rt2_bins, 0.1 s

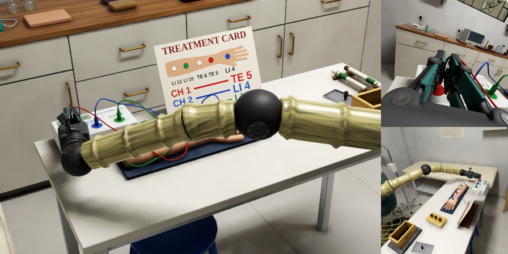R 1117 -454 121, 35 -94 0, -94 -35 1, 11. Camera 611 880 885, 10 -86 -51, -99 -10 -3

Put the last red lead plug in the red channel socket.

0 128 128 125 128 128 128 254
